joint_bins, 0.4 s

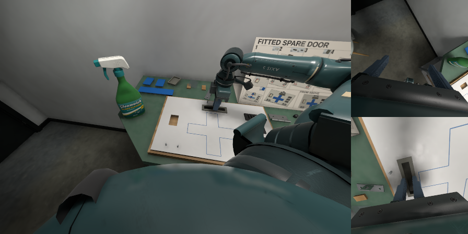R joints 118 90 -122 121 -92 87 -18, 334 -401 39, -1 0 -100, -76 65 0, 17. L joints 140 68 -99 120 -80 99 -122, 396 302 309, 46 7 -88, 14 -99 -1, 105. Torso joints 305. Base. Head -31 49. Camera 96 -40 417, 56 -34 -76, -52 -86 0

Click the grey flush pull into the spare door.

124 126 126 127 126 123 129 39 128 128 128 128 128 128 128 243 128 128 128 128 128 128
